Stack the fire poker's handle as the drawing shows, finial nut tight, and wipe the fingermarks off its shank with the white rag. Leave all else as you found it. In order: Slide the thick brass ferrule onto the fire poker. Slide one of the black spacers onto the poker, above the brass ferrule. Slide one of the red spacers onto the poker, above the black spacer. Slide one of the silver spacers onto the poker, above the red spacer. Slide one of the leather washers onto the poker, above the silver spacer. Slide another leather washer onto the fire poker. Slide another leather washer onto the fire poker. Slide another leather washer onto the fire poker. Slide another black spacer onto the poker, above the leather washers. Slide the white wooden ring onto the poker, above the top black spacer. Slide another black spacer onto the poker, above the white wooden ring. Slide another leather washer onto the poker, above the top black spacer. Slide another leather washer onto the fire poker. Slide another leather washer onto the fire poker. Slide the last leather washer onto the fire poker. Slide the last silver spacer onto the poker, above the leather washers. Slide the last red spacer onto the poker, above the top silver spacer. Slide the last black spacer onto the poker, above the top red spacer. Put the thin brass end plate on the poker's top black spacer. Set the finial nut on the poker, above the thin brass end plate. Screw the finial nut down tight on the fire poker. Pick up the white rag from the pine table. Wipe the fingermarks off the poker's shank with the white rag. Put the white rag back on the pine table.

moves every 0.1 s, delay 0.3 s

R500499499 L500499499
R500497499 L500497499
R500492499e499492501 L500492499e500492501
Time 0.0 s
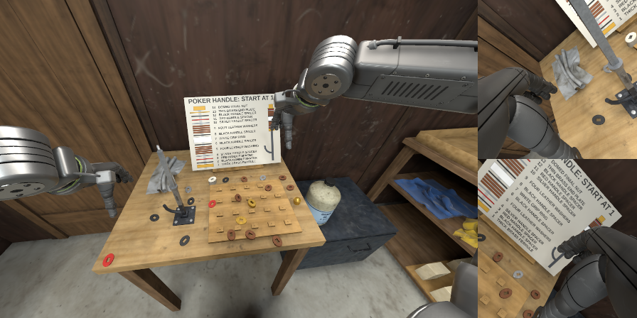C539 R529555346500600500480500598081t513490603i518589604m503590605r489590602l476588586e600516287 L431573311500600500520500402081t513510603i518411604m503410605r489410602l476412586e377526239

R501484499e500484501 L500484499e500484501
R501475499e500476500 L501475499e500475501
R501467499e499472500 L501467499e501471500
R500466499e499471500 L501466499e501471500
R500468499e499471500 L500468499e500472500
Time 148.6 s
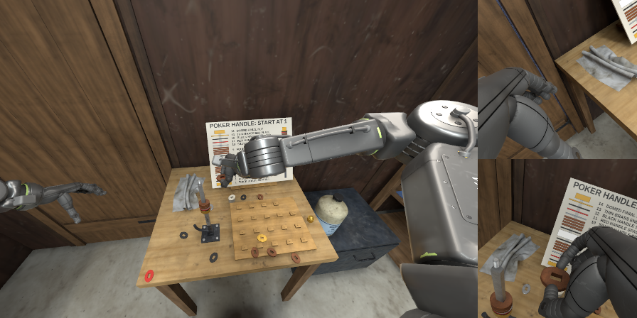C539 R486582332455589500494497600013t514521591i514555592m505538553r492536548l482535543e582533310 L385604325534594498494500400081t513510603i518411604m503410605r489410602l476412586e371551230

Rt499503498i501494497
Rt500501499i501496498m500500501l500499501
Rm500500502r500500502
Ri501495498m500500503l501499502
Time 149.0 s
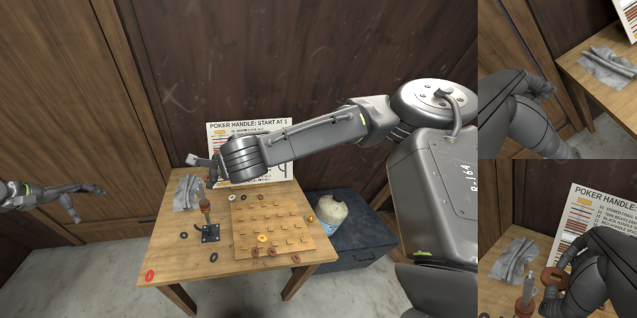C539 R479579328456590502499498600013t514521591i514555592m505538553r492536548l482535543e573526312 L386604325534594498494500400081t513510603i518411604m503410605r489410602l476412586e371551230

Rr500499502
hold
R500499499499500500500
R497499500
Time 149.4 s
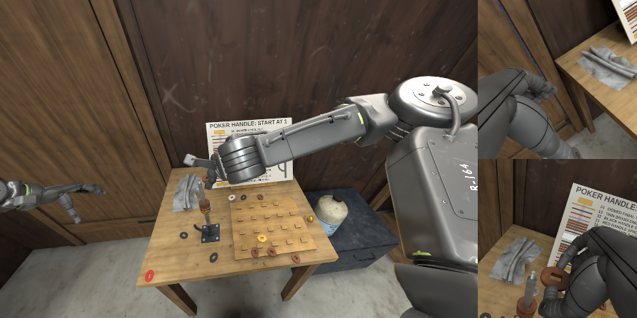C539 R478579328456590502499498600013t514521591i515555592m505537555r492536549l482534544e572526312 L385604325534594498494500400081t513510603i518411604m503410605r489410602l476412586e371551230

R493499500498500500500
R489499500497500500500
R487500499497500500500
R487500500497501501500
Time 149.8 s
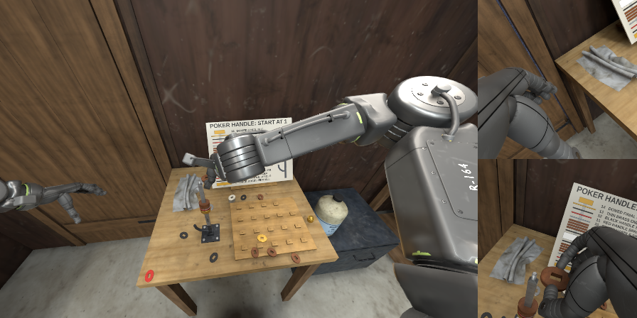C539 R478579328456590501499498600013t514521591i515555592m505538556r492535550l482534545e572526312 L385604325534594498494500400081t513510603i518411604m503410605r489410602l476412586e371551230

R490502499
R493504500498500501500
R497507499
R499509499
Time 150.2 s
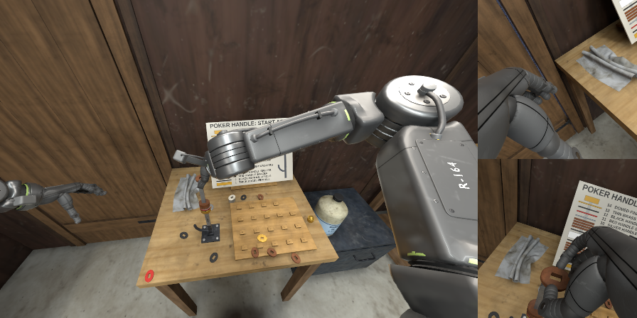C539 R473579328456590498500502600013t514521591i515555592m505538556r492535550l482534545e568526313 L385604325534594498494500400081t513510603i518411604m503410605r489410602l476412586e371551230

R501510499
R501512499e496504502
R501516499
R501520499
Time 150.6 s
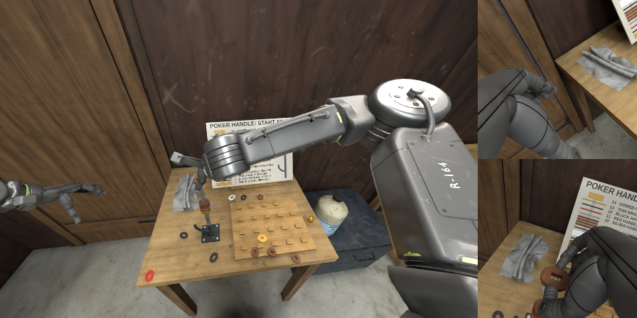C539 R472581328455589497499503600013t514521591i515555592m505538556r492535550l482534545e566527314 L386604325534594498494500400081t513510603i518411604m503410605r489410602l476412586e371551230

R501526499
R501532499
R501537499
R501538499e492522507
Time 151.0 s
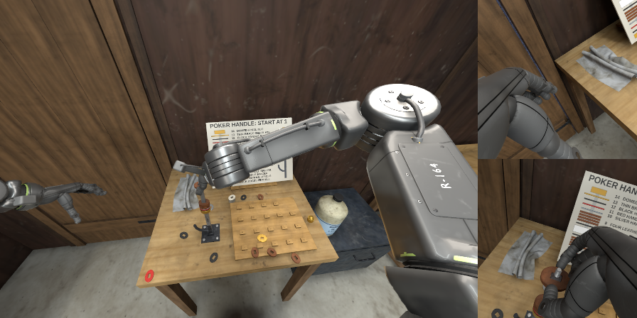C539 R472587328455589497499503600013t514521591i515555592m505538556r492535550l482534545e565529315 L385604325534594498494500400081t513510603i518411604m503410605r489410602l476412586e371551230

R501534499
R502526499
R502517498
R502509499
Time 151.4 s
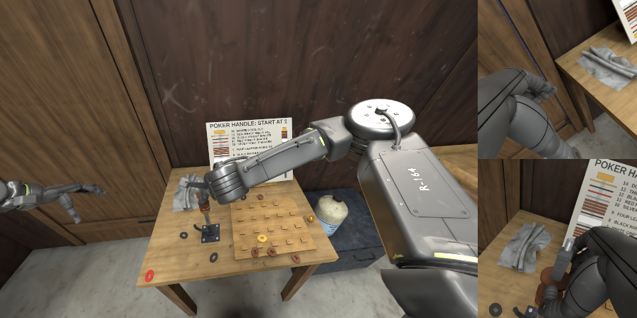C539 R471598328455589497499503600013t514521591i515555592m505538556r492535550l482534545e563536317 L385604325534594498494500400081t513510603i518411604m503410605r489410602l476412586e371551230

R501505499
hold
hold
hold
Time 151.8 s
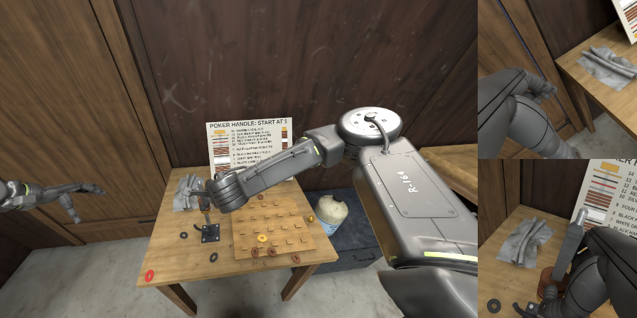C539 R472604328455589497499503600013t514521591i515555592m505538556r492535550l482534545e562540318 L386604325534594498494500400081t513510603i518411604m503410605r489410602l476412586e371551230

R502499499i500498499
Rt499500500i500499500
R503499499t500499500i500501500
Rt500498500i500502500
R503499499t500497500i500502500
R504499499t500497500i500503500
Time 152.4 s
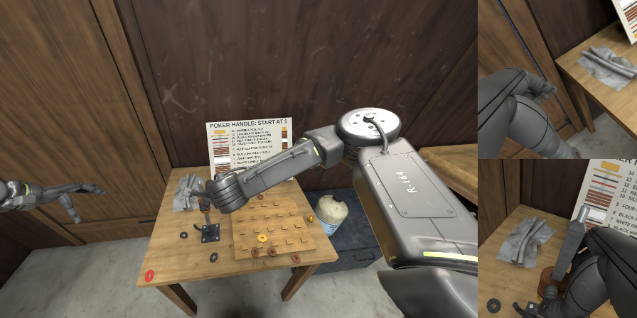C539 R472604328455589497499503600013t514521591i514556592m505538556r492535550l482534545e562540318 L386604325534594498494500400081t513510603i518411604m503410605r489410602l476412586e371551230

R508498499t499494500i499507500m500499502r500500502l500500501
R514498499t499497499i499506499m500499504l500499503
R523501499500498500500m500500504l500499503
R531505498501494500500m500500504r500500502l500499503e533501492
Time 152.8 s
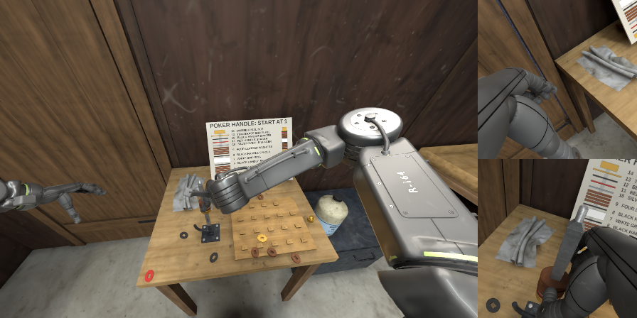C539 R472604328455589497499503600018t514517591i514558592m505538556r492535550l482534545e563540318 L386604325534594498494500400081t513510603i518411604m503410605r489410602l476412586e371551230

R537514495501488500500e543507489
R541524492501481500500e550511485
R540533488501476500500r499500502l500500501
R537539485501472501500
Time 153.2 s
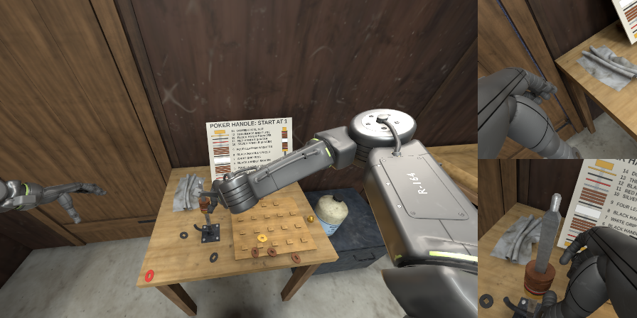C539 R478604328455589496497503600024t513514590i513564591m505537561r492535552l482533548e570541317 L386604325534594498494500400081t513510603i518411604m503410605r489410602l476412586e371551230

R524542481502469501500
R510543479502468501500r500499501
R491543476502468501500
R477542474502469501500
